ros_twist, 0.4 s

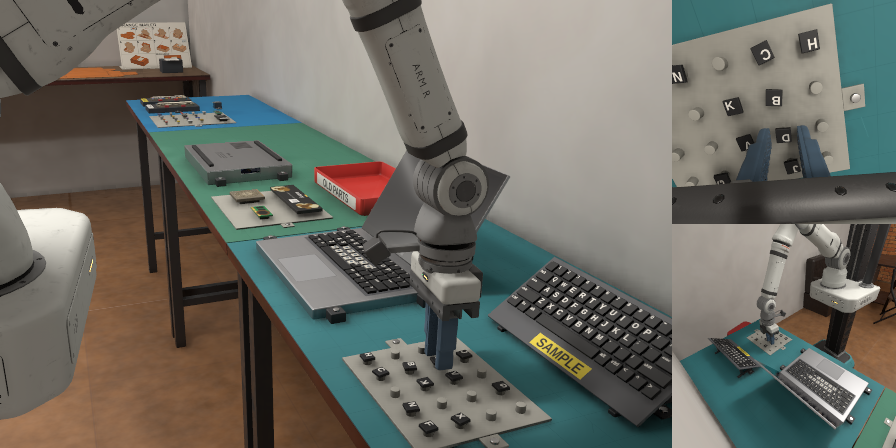R 585 36 824, 0 0 -100, -1 100 0, 26. Base. Camera 275 -680 1256, 22 92 -32, 97 -23 1

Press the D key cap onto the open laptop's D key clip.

twist: {linear: {x: -0.001, y: 0.001, z: -0.002}, angular: {x: 0.00, y: 0.00, z: 0.00}}
gripper: {position: 0.021}
cmd_vel: {linear: {x: 0.000, y: 0.000}, angular: {z: 0.000}}
